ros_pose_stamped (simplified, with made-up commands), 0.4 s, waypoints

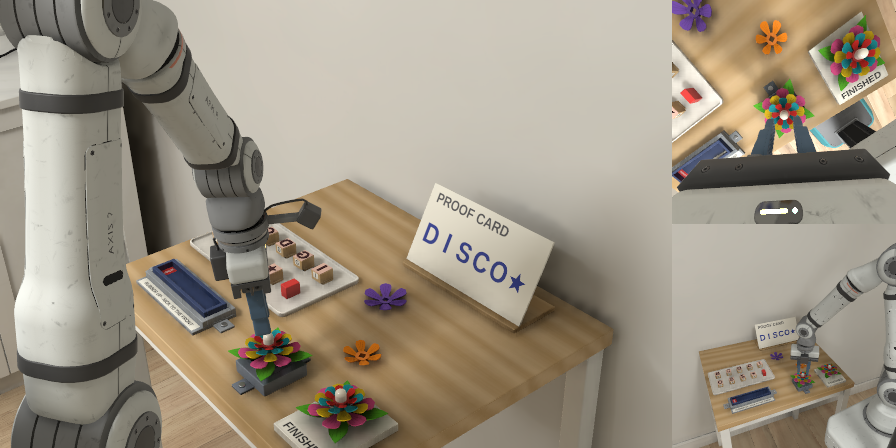R 384 153 94, 8 -5 -100, -59 -81 0, 26. Base. Camera -207 -665 810, 58 65 -50, 73 -68 -4
pose: {position: {x: 0.3841, y: 0.1531, z: 0.0940}, orientation: {x: 0.949, y: -0.311, z: 0.046, w: 0.013}}
gripper: {position: 0.0261}
base: {forward: 0.0000, left: 0.0000, turn_left: 0.000}

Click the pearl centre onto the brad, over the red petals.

pose: {position: {x: 0.3523, y: 0.1754, z: 0.1481}, orientation: {x: 0.940, y: -0.307, z: 0.143, w: 0.045}}
gripper: {position: 0.0796}
base: {forward: 0.0002, left: 0.0000, turn_left: 0.000}
